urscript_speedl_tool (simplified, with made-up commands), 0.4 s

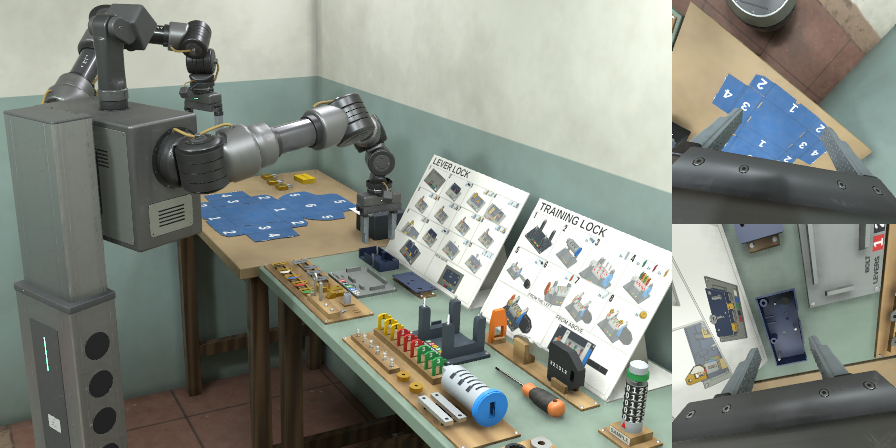R 111 737 2128, 0 100 -1, -91 -1 -42, 67. L -380 521 2410, 0 100 0, -77 0 64, 110. Base. Camera 1609, 0 31 95, 100 0 0

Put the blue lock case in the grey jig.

right: speedl(in_tool([0.001, 0.004, 0.068, 0.03, -0.01, 0.00]), a=5)
right: rq_move(99)
left: speedl(in_tool([0.000, 0.000, 0.000, 0.00, 0.00, 0.00]), a=5)
left: rq_move(0)
set_base([0.000, 0.000, 0.000])
